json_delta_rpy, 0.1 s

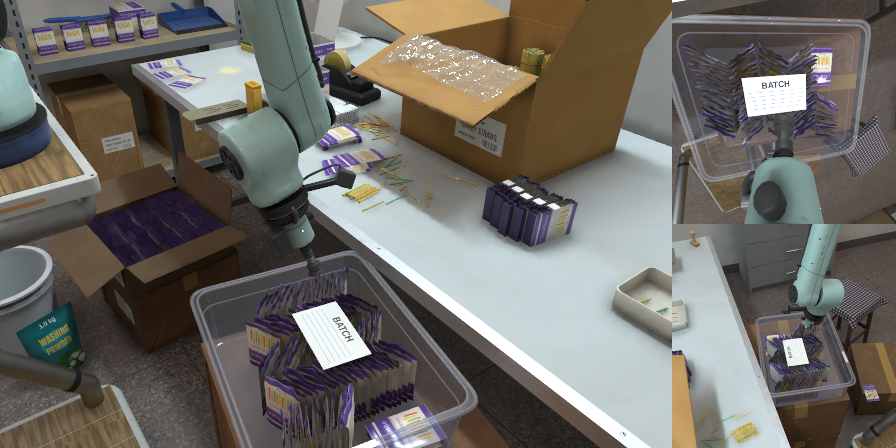R 585 -416 828, 26 -27 -93, -3 -96 27, 40. Camera 234 -959 1328, 48 68 -55, 82 -58 0

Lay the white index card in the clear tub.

{"done": true}
